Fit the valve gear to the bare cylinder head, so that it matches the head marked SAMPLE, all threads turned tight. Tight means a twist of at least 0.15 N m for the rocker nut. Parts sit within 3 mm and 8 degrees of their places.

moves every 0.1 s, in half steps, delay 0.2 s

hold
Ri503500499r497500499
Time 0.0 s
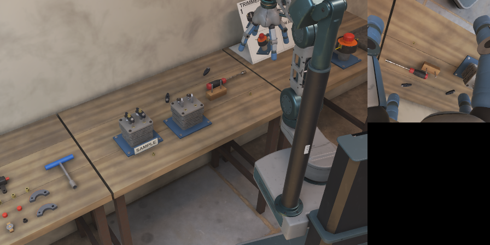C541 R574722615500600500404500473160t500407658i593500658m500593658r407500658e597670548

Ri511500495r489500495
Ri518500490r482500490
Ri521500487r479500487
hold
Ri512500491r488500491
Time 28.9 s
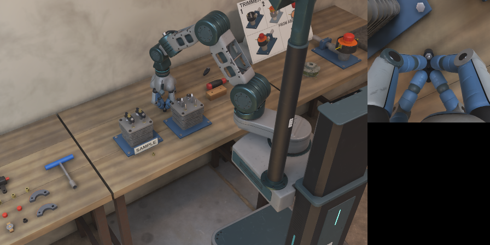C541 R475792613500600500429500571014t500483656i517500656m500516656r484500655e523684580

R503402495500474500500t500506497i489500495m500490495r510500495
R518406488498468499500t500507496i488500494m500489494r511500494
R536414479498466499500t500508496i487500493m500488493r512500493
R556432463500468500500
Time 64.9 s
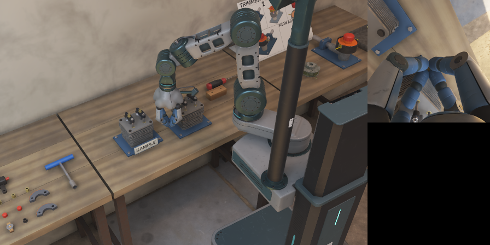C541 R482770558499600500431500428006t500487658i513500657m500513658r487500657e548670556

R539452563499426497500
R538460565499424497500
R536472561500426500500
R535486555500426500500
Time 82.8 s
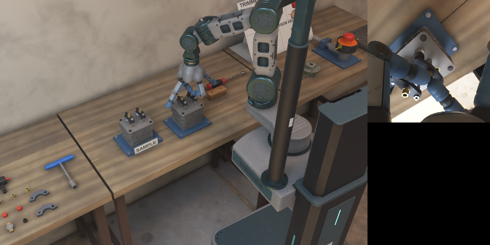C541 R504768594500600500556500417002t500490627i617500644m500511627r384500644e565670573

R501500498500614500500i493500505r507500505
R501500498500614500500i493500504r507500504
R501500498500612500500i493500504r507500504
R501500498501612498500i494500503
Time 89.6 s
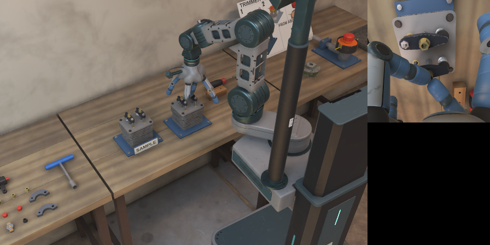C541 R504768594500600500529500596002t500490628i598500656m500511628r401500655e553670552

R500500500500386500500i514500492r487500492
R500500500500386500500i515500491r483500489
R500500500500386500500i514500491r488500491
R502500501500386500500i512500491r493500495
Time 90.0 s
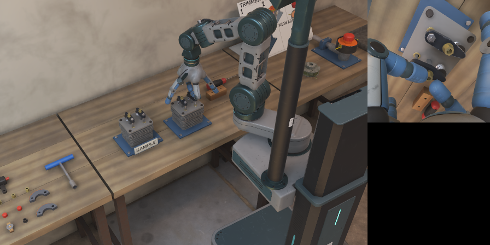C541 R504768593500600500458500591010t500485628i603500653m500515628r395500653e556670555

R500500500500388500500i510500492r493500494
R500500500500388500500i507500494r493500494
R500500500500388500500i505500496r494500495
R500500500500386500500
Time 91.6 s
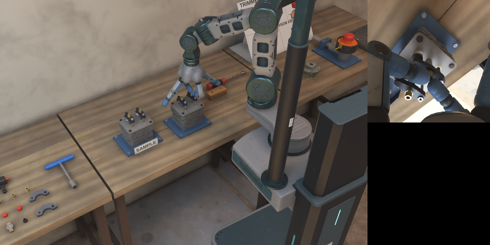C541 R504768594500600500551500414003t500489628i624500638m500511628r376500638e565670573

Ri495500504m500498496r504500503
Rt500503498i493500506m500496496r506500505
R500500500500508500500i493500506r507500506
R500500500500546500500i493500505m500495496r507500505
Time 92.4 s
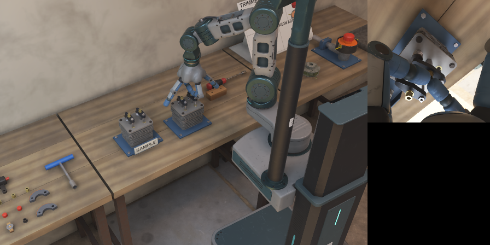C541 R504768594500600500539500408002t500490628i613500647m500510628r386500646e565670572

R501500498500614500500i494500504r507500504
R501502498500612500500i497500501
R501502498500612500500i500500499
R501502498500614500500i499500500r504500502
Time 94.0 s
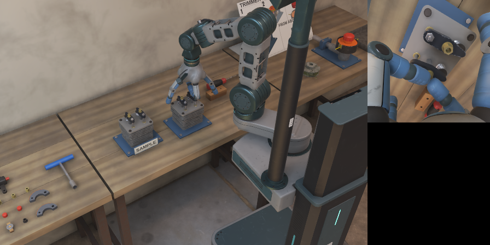C541 R504768594500600500481500598001t500490628i597500655m500510628r401500655e555670555

R498500499500518500500t500499500m500501500r499500500
R500500500500456500500t500496500m500503500r499500500
R500500500500410500500t500495500m500504500
R500500500500390500500
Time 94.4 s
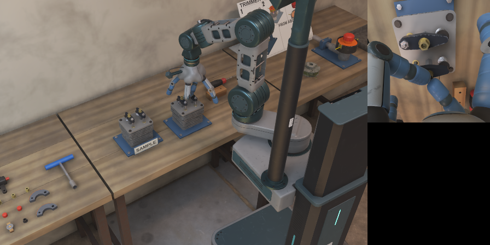C541 R504768593500600500530500595002t500490628i597500655m500511628r402500655e553670552

R500498500500386500500i510500495m500502500r491500495
R500498500500386500500i517500490r485500491
R500500500500386500500i516500491r482500488
R499500502500386500500i512500492r487500490
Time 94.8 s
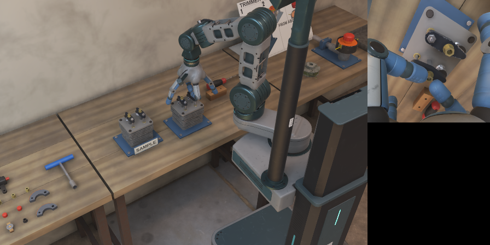C541 R504768593500600500458500591010t500485628i599500654m500514628r399500655e556670556

R499500502500388500500i510500493r489500491
R500500500500388500500i509500493r493500494
R500500500500386500500
R502500501498386499500i503500497r498500498
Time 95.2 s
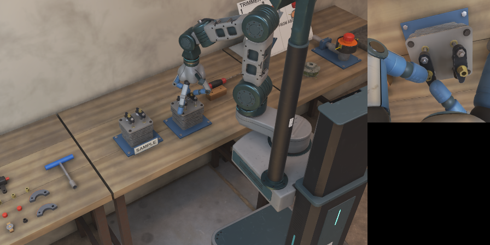C541 R504768593500600500404500530011t500485628i617500644m500515628r381500642e559670561

R502500501498388499500
R500500500500388500500r499500499
R500500500500388500500
R500500500500388500500e507500512
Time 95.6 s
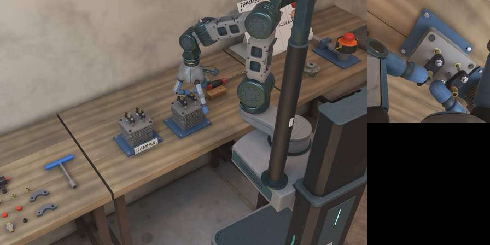C541 R504768594500600500414500449011t500485628i623500639m500515628r377500638e562670566

R500500500500386500500
R500500500500386500500
R500500500500388500500t500505500m500495500
R500500500499388502500
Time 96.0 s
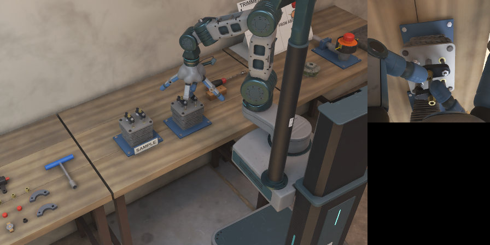C541 R504768593500600500481500402011t500485628i624500639m500515628r376500638e563670569

R500500500499394502500t500505500m500495500
R502500501500434500500t500505500m500495500
R500502500500476500500t500501499m500499499
R501502498t500501497i499500501m500497496r502500502
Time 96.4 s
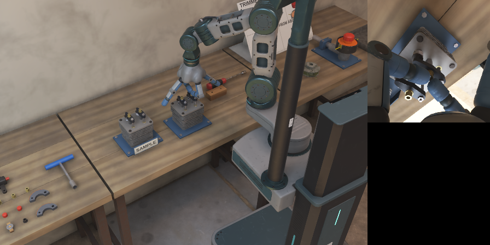C541 R504768594500600500559500419002t500489628i624500639m500511628r376500638e565670573

Rt500502496i497500503m500496495r503500503
R500502500500510500500t500502498i495500504m500497497r505500504
R500500500500548500500t500503498i494500505m500496497r507500505
R500502500500588500500i493500505r507500505
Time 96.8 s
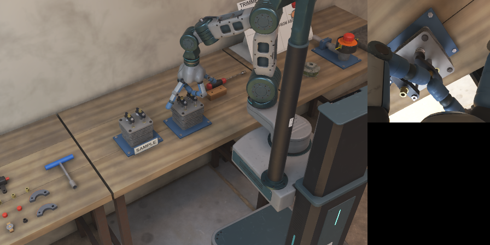C541 R504768593500600500567500426002t500489628i623500640m500510628r378500639e565670573

R500502500500610500500t500503497i493500505m500495496r507500505
R500502500500614500500i493500505r506500504
R500502500501614498500i493500505r506500504
R500502500501614498500i493500505r506500504
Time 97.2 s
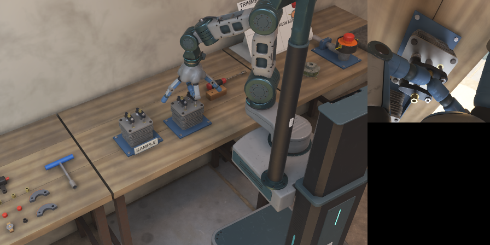C541 R504768594500600500519500402002t500489628i615500646m500510628r385500645e564670571

R500502500500614500500i493500504r505500503e488500475
R500502500500612500500i493500504r505500503
R501502498500612500500r505500503
R501502498500614500500i495500503r504500503
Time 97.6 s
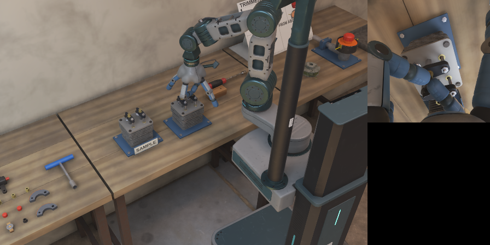C541 R504768594500600500440500420002t500489627i606500651m500510627r392500650e563670567

R501502498500614500500i496500502r504500503
R501502498498612499500r505500503
R501502498498612499500r506500503
R501502498500614500500
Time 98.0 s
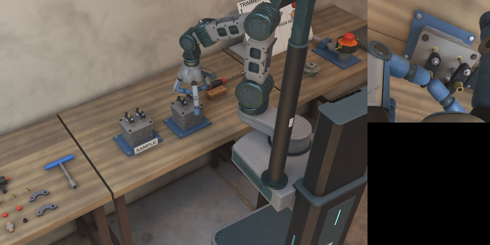C541 R504768594500600500402500481002t500489627i601500655m500510627r397500653e560670562

R501502498500614500500i498500500
R501502498500612500500
R501502498500612500500
R499502497500614500500
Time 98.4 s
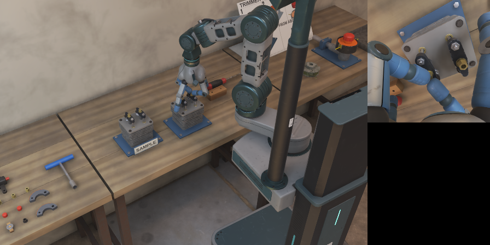C541 R504768594500600500420500561002t500489627i599500656m500510627r402500656e558670558

R499502497500614500500
R499502497500604500500t500503498m500496497
R498500499500566500500t500501499m500499499
Rt500499500m500501500
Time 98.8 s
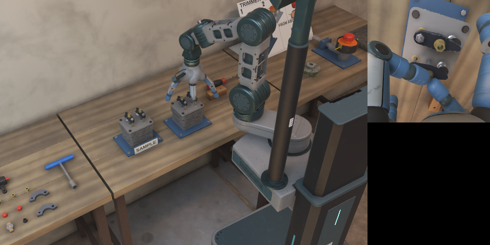C541 R504768594500600500502500600002t500489627i597500656m500510627r403500656e554670554

Rt500496500m500503500
Rm500504500
R501500498500500500500i502500499r498500499
Rt500499500i512500494r486500493
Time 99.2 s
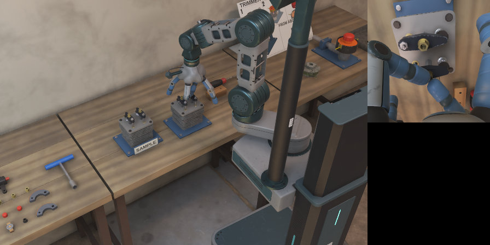C541 R504768594500600500531500595004t500488627i597500656m500511627r403500656e553670553

Ri520500489r482500490
R499500502500492500500r481500487
R499500502500454500500i514500490r487500490
R502500501500412500500i509500493r491500492
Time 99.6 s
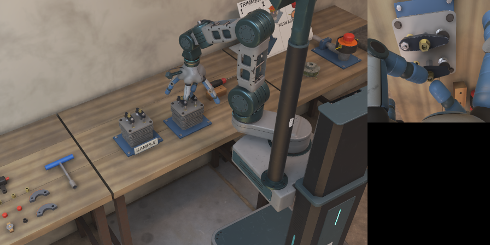C541 R504768593500600500531500595010t500485627i607500651m500514627r391500650e553670552

R502500501500390500500r495500495
R500500500500386500500i504500496r497500497
R500500500500386500500
R502500501500386500500r499500499
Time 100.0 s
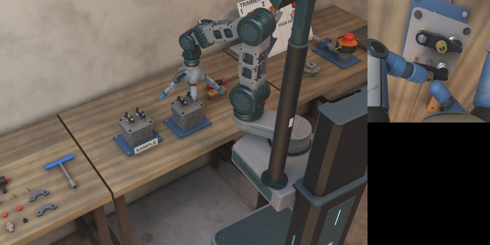C541 R504768593500600500478500598010t500485627i622500640m500515627r378500640e555670555

R502500501500388500500
R500500500500388500500
R500500500500388500500
R500500500500386500500e506500516
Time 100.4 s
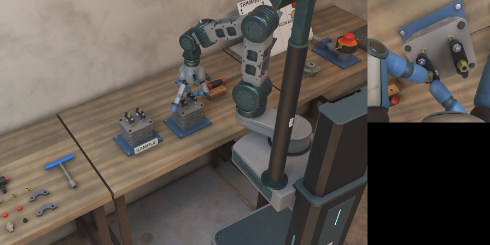C541 R504768593500600500413500549010t500485627i624500638m500515627r376500638e559670560

R500500500500386500500
R500498500500388500500
R500498500500388500500
R500500500500388500500
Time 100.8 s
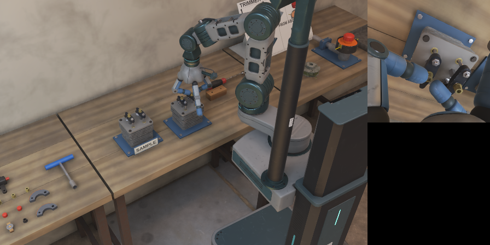C541 R504768593500600500406500467010t500485627i624500638m500515627r376500638e561670564

R500500500500388500500
R500500500500388500500
R500500500500386500500
R500500500500386500500t500505500m500495500
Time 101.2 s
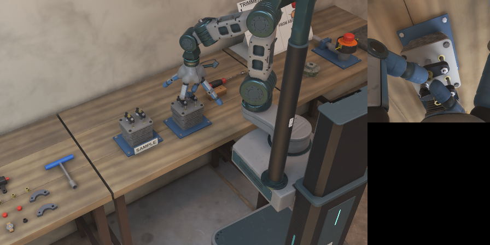C541 R504768593500600500460500408010t500485627i624500638m500515627r376500638e563670568

R502500501500388500500
R502502501500396500500t500505500m500495500
R500502500499434502500t500499500m500495500
R499502497499474502500t500501499m500498498r500500501
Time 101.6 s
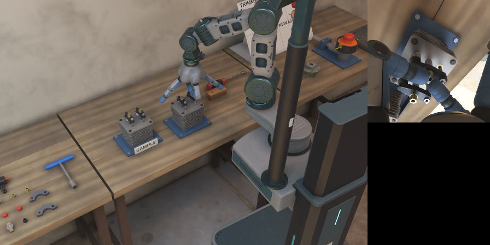C541 R504768594500600500542500409003t500489627i624500638m500511627r376500638e564670572

Rt500502498i498500502m500497497r503500503
Ri495500504m500498497r506500505
R500502500500510500500i495500505r507500506
R500502500500544500500r506500505
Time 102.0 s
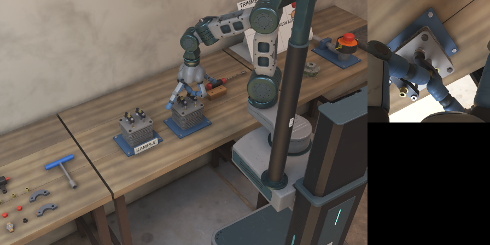C541 R504768593500600500568500426002t500489627i623500639m500510627r377500639e565670574

R500502500501582498500i496500503
R500502500501600498500i499500500
R500500500500604500500
R500500500500604500500i499500501r500500499e491500477
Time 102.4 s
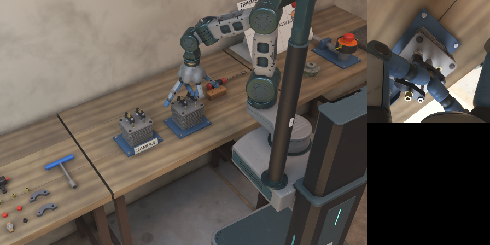C541 R504768593500600500542500409002t500489627i618500644m500510627r384500645e565670573

R500500500500604500500
R501500498500604500500t500503498i498500502m500496497r501500500
R501500498500604500500i497500502r501500501
R501502498501604498500i498500501m500495496
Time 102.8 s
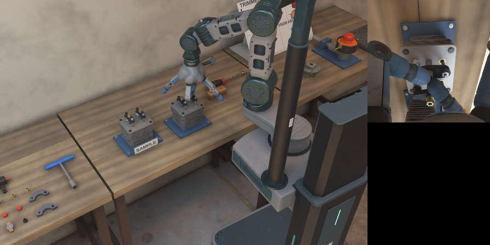C541 R504768594500600500467500405002t500489627i617500644m500510627r385500645e563670568

R501502498500602500500t500504497i498500501m500495495r501500502
R501502498500602500500i497500502m500494495r503500502
R501500498500602500500t500504496i497500502r504500502
R501500498500602500500i497500502m500493494r502500501
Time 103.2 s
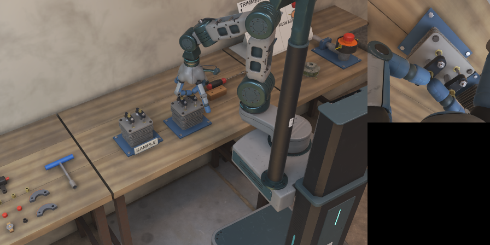C541 R504768594500600500416500446002t500489627i614500646m500510627r386500646e562670565

R501500498500604500500t500505496i497500502r503500502
R501500498500604500500i497500502m500492493
R499500497500602500500t500505495i497500502r503500502
R498500499500602500500t500506495i497500502m500491492r503500502
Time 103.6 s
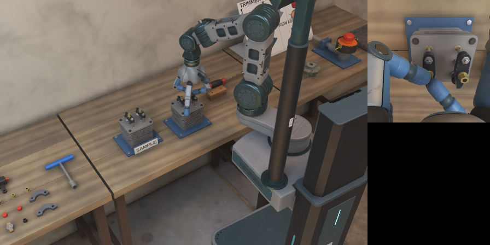C541 R504768594500600500404500529002t500490627i611500648m500510627r389500648e559670561

R498500499500602500500
R498500499500602500500t500506494i497500502m500490491r503500502
R498500499500604500500
R500500500500604500500t500507494i497500502m500489490r503500502
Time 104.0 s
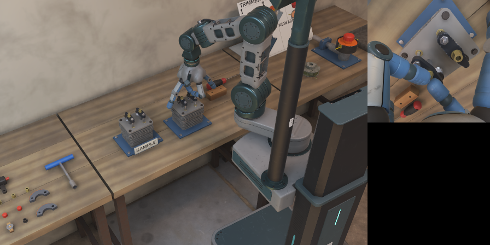C541 R504768594500600500451500587002t500490627i608500650m500510627r393500651e556670557

R500500500500598500500
R500500500500576500500t500507493i497500502m500488489r503500502
R500500500502554501500
R498500499502542501500t500508492i498500501m500488488r502500501
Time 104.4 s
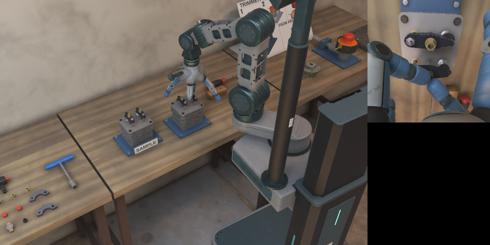C541 R504768594500600500523500597002t500490628i605500652m500510627r396500653e554670553

R498500499500540500500m500487487
R500500500500540500500
R500500500500538500500i498500501r502500501
R500502500500530500500
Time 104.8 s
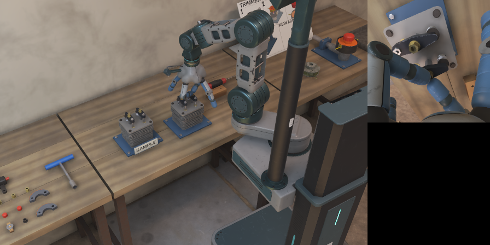C541 R504768594500600500556500583002t500490628i602500654m500511628r398500654e552670552

R500500500500500500500i497500501r503500501
hold
Rt500509491i497500501r502500501
hold
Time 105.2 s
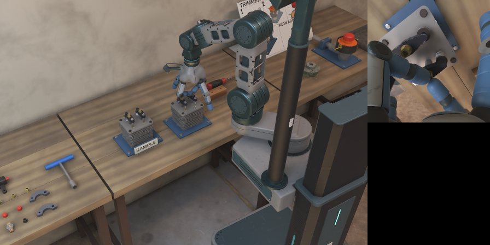C541 R504768594500600500569500572002t500489628i600500655m500511628r400500655e552670551

hold
R500500500500502500500
R500500500500512500500
R500500500500522500500
R500500500500526500500
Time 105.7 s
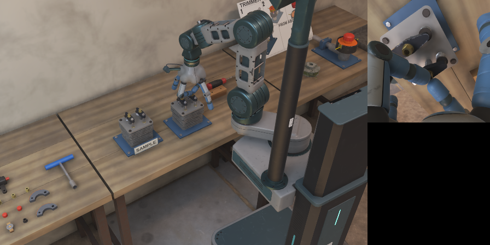C541 R504768594500600500568500573002t500489628i597500656m500511628r402500656e552670551

R500500500500524500500
R500500500500516500500
hold
hold
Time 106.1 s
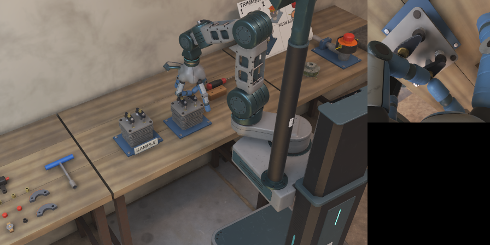C541 R504768594500600500579500561002t500489628i597500656m500511628r402500656e551670550

R500500500500512500500
R500500500500524500500
R500500500500528500500
R501500498500526500500
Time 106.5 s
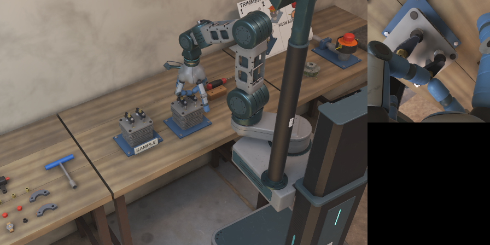C541 R504768594500600500583500555003t500489628i597500656m500511628r402500656e551670550

R501500498500516500500
Rm500486485r501500500
hold
hold
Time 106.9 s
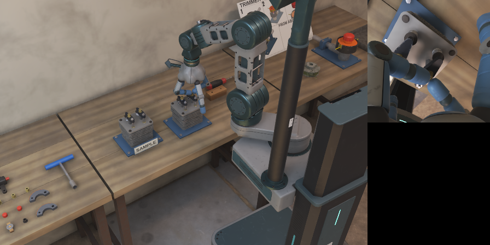C541 R504768594500600500590500543003t500489628i597500656m500511628r402500656e551670549

R500500500500512500500
R500500500500524500500
R500500500502528501500
R500500500502526501500
R500500500500516500500
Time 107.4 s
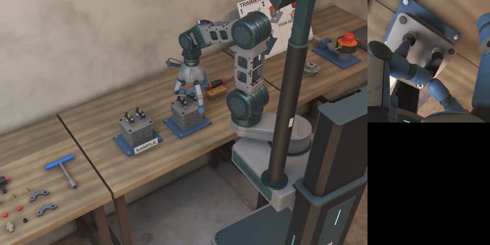C541 R504768594500600500593500537003t500489628i597500656m500511628r403500656e550670549

hold
hold
R500500500500512500500
R500500500500522500500
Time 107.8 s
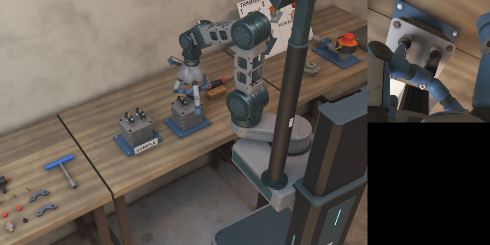C541 R504768594500600500597500523002t500489628i597500656m500511628r403500656e550670549

R500500500500526500500
R500500500500524500500
R500500500500516500500
hold
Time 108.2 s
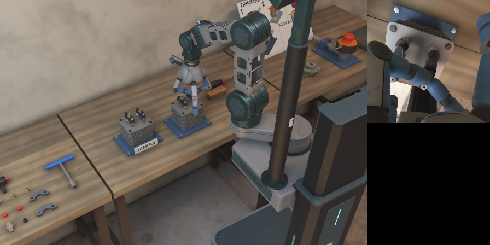C541 R504768594500600500599500511002t500489627i597500656m500511628r403500656e550670548

hold
R500500500500510500500t500508492
R500500500500522500500
R500500500500526500500
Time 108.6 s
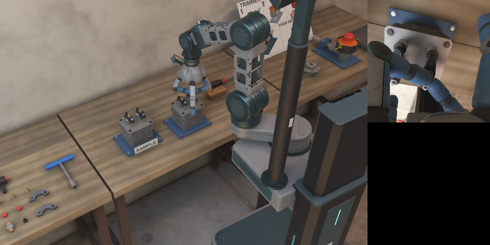C541 R504768594500600500600500503002t500490627i597500656m500511628r403500656e549670548

R500500500500526500500
R500500500500516500500
hold
hold
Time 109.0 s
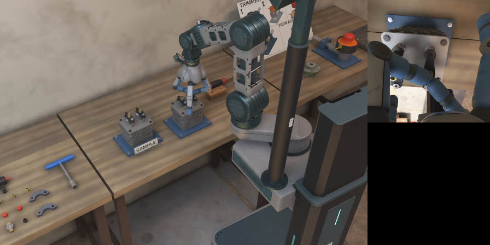C541 R504768594500600500599500486002t500490627i597500656m500510628r403500656e549670548

R500498500t500506495m500489489
Rt500502498m500496496
Rt500499500m500501500
Rt500496500m500504500
Rt500495500m500505500
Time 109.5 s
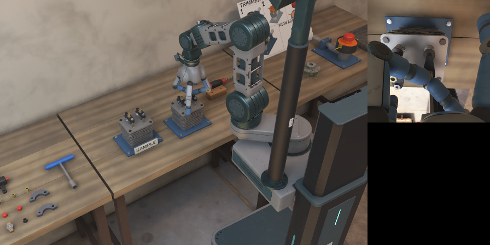C541 R504768594500600500599500484002t500489628i597500656m500511628r403500656e549670547

Ri509500496r491500495
R500500500500494500500t500499500i515500492r485500492
R500496500500456500500i515500491r485500491
R500492500500414500500i517500488r483500489
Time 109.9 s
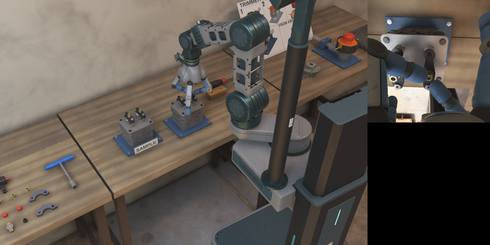C541 R504768594500600500599500485011t500485628i602500654m500515628r399500654e549670547

R502492501500394500500r488500491
R502492501500392500500i509500493m500499500r491500492
R500492500500390500500i505500496
R500492500500390500500r497500497
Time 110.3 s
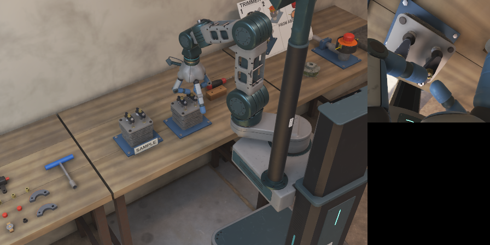C541 R504767594500600500590500544011t500485627i620500642m500516628r380500642e551670549

R498492499500390500500
R495494497498392499500
R492494494498392499500
R488494492500392500500
